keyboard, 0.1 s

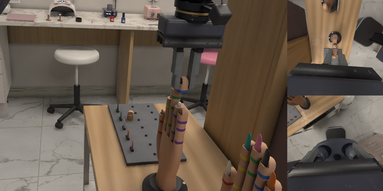R -203 50 373, 0 100 0, -18 0 -98, 110. L 96 222 572, 0 100 0, -97 0 -24, 18. Camera 493, 4 41 91, 100 -9 0

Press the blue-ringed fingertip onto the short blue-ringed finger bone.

L> f7 x18
